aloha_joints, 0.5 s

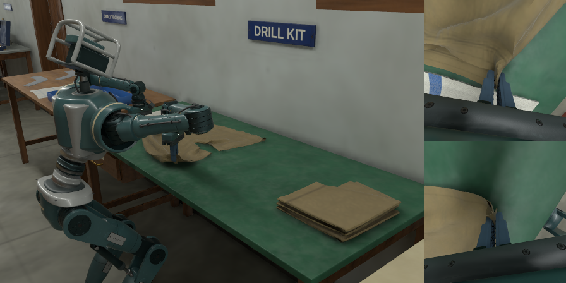R joints 108 56 -106 139 -84 82 -39, 296 -185 842, -1 0 -100, -86 -50 1, 4. L joints 111 60 -111 125 97 -82 -24, 368 239 843, -1 1 -100, -100 -8 0, 7. Torso joints 262. Base. Camera -539 -1602 1519, 55 76 -35, 80 -60 -4
[1.938, 1.056, -1.945, 2.173, 1.690, -1.439, -0.420, 0.06, 1.880, 0.982, -1.846, 2.423, -1.461, 1.434, -0.688, 0.04, 0.262, 0.000, 0.000, 0.000]

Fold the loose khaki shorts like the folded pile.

[1.947, 1.087, -1.937, 2.233, 1.689, -1.450, -0.415, 0.07, 1.890, 1.031, -1.840, 2.498, -1.451, 1.446, -0.569, 0.02, 0.262, 0.000, 0.000, 0.000]
